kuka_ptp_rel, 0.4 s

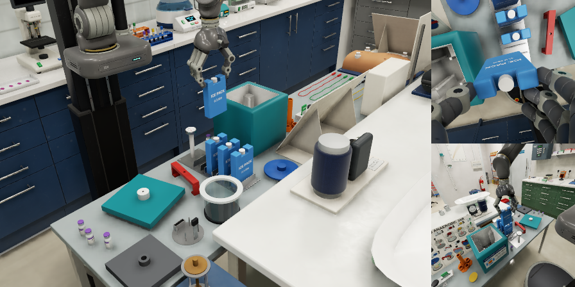R joints -2 20 34 119 -30 53 132, 447 237 350, 0 0 -100, -19 -98 0, 67, tips 0 -50 176, 30 54 179, 0 41 178, -30 41 178. Torso joints 918. Camera 1503 -564 868, -68 52 -52, 62 78 -4

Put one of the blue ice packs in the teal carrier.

PTP_REL {A1 -9.24, A2 6.36, A3 0.42, A4 -12.98, A5 -5.56, A6 9.70, A7 6.03}
GRIP(52.5)
